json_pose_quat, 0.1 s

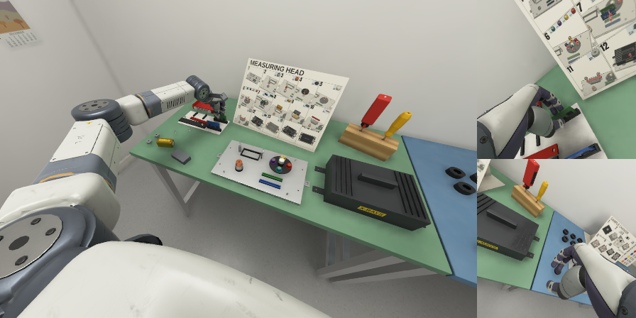R 395 -456 187, 0 0 -100, 98 -21 0, 28, tips 15 26 125, 24 68 125, 7 68 125, -10 40 66, -21 40 59. L 729 390 45, 8 0 -100, -100 1 -8, 12, tips 15 -33 124, 24 -60 126, 6 -61 125, -10 -40 66, -22 -39 60. Base. Head 23 49. Camera 122 30 511, 60 26 -76, 39 -92 0
{"right": {"position": [0.395, -0.456, 0.187], "rotation": [0.002, -0.777, -0.630, -0.001], "gripper": 0.028, "thumb": [0.015, 0.026, 0.125], "index": [0.024, 0.068, 0.125], "middle": [0.007, 0.068, 0.125], "ring": [-0.010, 0.040, 0.066], "little": [-0.021, 0.040, 0.059]}, "left": {"position": [0.729, 0.390, 0.045], "rotation": [0.028, -0.702, 0.711, -0.028], "gripper": 0.012, "thumb": [0.015, -0.033, 0.124], "index": [0.024, -0.060, 0.126], "middle": [0.006, -0.061, 0.125], "ring": [-0.010, -0.040, 0.066], "little": [-0.022, -0.039, 0.060]}, "base": [0.000, 0.000, 0.000], "head": [0.401, 0.856]}

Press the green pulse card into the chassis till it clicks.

{"right": {"little": [-0.021, 0.040, 0.060]}, "left": {"position": [0.729, 0.390, 0.046], "gripper": 0.002, "thumb": [0.015, -0.038, 0.124], "index": [0.024, -0.055, 0.126], "middle": [0.006, -0.056, 0.125], "little": [-0.021, -0.039, 0.060]}, "head": [0.398, 0.856]}
